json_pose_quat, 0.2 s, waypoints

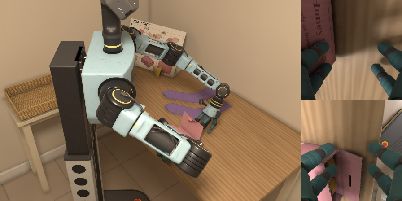R 295 -8 36, 29 21 -93, -77 -53 -36, 46, tips 18 -32 131, 19 31 131, -19 32 131, -19 -30 131. L 464 156 42, -38 -26 -89, 73 50 -46, 67, tips 19 44 132, 19 -39 132, -19 -40 132, -19 39 132. Base. Camera 140 -907 1032, 4 79 -61, 100 -4 3
{"right": {"position": [0.295, -0.008, 0.036], "rotation": [0.165, -0.871, 0.455, -0.083], "gripper": 0.046, "thumb": [0.018, -0.032, 0.131], "index": [0.019, 0.031, 0.131], "middle": [-0.019, 0.032, 0.131], "ring": [-0.019, -0.030, 0.131]}, "left": {"position": [0.464, 0.156, 0.042], "rotation": [0.111, -0.453, -0.860, 0.210], "gripper": 0.067, "thumb": [0.019, 0.044, 0.132], "index": [0.019, -0.039, 0.132], "middle": [-0.019, -0.040, 0.132], "ring": [-0.019, 0.039, 0.132]}, "base": [0.000, 0.000, 0.000]}

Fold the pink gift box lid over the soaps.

{"right": {"position": [0.295, -0.007, 0.036], "gripper": 0.045, "thumb": [0.019, -0.032, 0.131], "ring": [-0.019, -0.031, 0.131]}, "left": {"position": [0.419, 0.124, 0.047], "rotation": [0.171, -0.433, -0.822, 0.329], "gripper": 0.069, "thumb": [0.019, 0.042, 0.131], "index": [0.019, -0.042, 0.131], "middle": [-0.019, -0.042, 0.131], "ring": [-0.019, 0.042, 0.131]}}
